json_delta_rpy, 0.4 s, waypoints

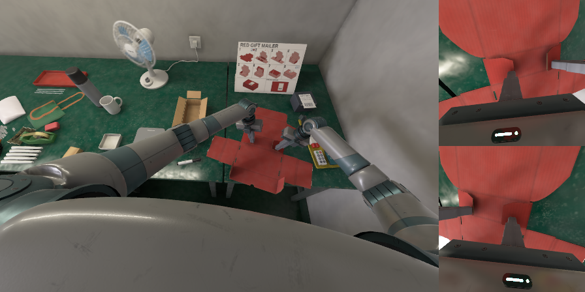R 586 -252 27, 5 29 -96, -15 -94 -29, 0. L 611 -105 28, -5 -28 -96, -18 -94 29, 0. Base. Camera 120 8 831, 46 8 -88, 16 -99 0

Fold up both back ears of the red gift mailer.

{"right": {"position": {"x": -69.9, "y": 5.2, "z": 59.5}, "rotation": {"roll": -8.0, "pitch": -7.0, "yaw": 21.0}, "grip": 0.23}, "left": {"position": {"x": -19.5, "y": 10.0, "z": 53.8}, "rotation": {"roll": 3.7, "pitch": -4.8, "yaw": -19.8}, "grip": 0.23}, "base": {"forward": 0.0, "left": 0.4, "turn_left": 0.0}}
